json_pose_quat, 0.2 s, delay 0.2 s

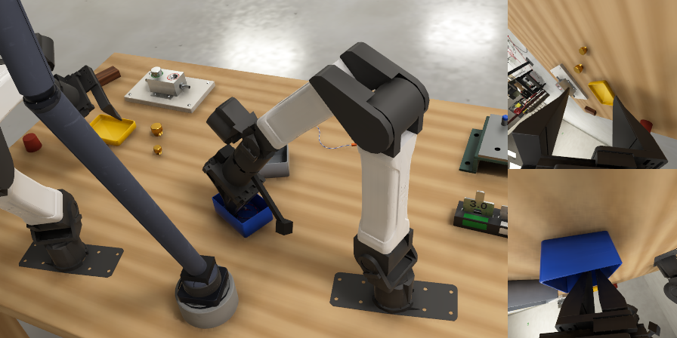R 198 8 19, 14 58 -81, -90 41 14, 8. L 309 306 117, 62 -10 -78, -43 78 -44, 75. Camera -529 -332 826, 70 27 -66, 24 -96 -14
{"right": {"position": [0.198, 0.008, 0.019], "rotation": [0.222, -0.494, 0.811, 0.219], "gripper": 0.008}, "left": {"position": [0.309, 0.306, 0.117], "rotation": [0.294, -0.291, 0.898, -0.152], "gripper": 0.075}}

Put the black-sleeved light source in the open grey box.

{"right": {"position": [0.210, 0.001, 0.079], "rotation": [0.205, -0.542, 0.785, 0.218], "gripper": 0.000}}
